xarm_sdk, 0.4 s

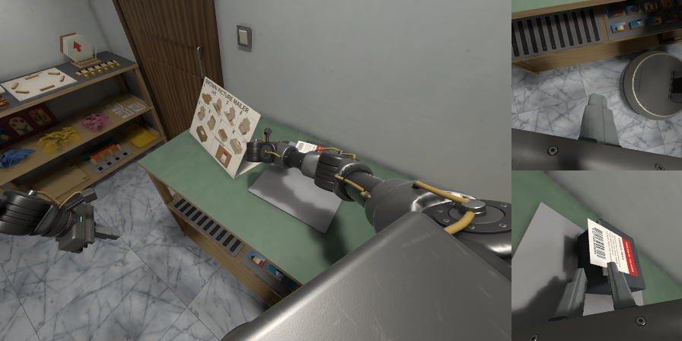R 621 -513 892, 2 -89 -45, -45 -41 79, 28. L 541 170 965, -1 -43 -90, -100 3 -1, 0. Base. Head -30 48. Camera 119 -39 1520, 58 -33 -74, -50 -87 0
right.set_servo_cartesian([621.3, -512.6, 891.8, 119.3, -24.4, -11.5])
right.set_gripper_position(214)
left.set_servo_cartesian([540.7, 169.7, 964.7, -179.5, -25.3, -92.2])
left.set_gripper_position(0)
base.move(0.0, 0.0, 0.0)
head.move(-29.9, 47.9)

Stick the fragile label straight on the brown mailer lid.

right.set_servo_cartesian([626.8, -526.3, 890.4, 119.3, -24.4, -11.5])
left.set_servo_cartesian([540.8, 169.8, 964.7, -179.5, -25.3, -92.2])
left.set_gripper_position(4)
head.move(-29.8, 47.9)
